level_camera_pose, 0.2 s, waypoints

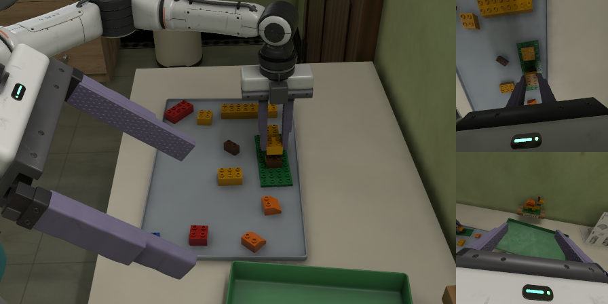R -52 335 343, 78 62 4, 5 0 -100, 128. L 73 708 875, 0 100 0, 100 0 4, 30. Base. Camera 774, -2 64 77, 100 3 0
R487584336578562504505500400128 L518677469500600500600500504030 B500500500

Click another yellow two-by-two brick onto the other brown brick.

L518679469500600500600500504021
